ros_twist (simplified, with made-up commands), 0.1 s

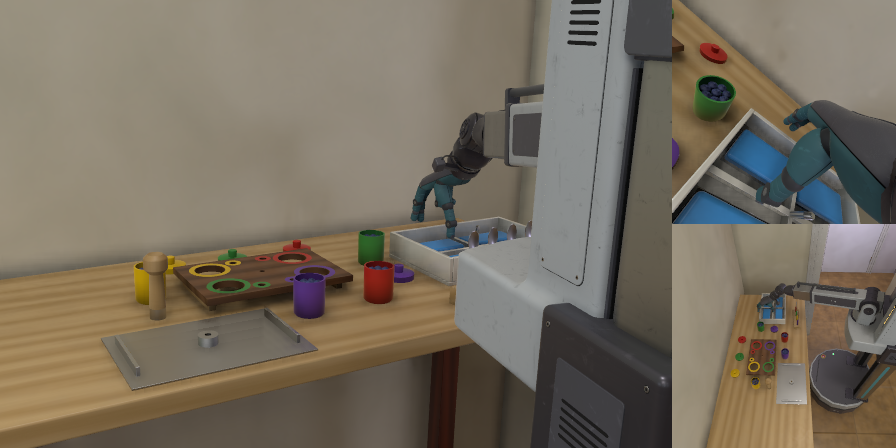R 729 -47 74, 4 1 -100, 98 19 4, 93, tips 15 -10 122, 24 103 119, 6 102 123, -8 31 78, -18 32 70. Base. Camera -598 592 464, 92 -30 -26, -31 -95 2

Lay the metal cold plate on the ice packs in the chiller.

twist: {linear: {x: -0.065, y: 0.166, z: 0.034}, angular: {x: 0.00, y: 0.00, z: -0.07}}
gripper: {position: 0.082}
thumb: {thumb_x: 0.000, thumb_y: 0.032, thumb_z: 0.000}
index: {index_x: -0.001, index_y: -0.033, index_z: 0.012}
middle: {middle_x: 0.000, middle_y: -0.036, middle_z: -0.001}
ring: {ring_x: 0.000, ring_y: 0.000, ring_z: 0.000}
little: {little_x: 0.000, little_y: 0.000, little_z: 0.000}
cmd_vel: {linear: {x: 0.000, y: 0.000}, angular: {z: 0.00}}
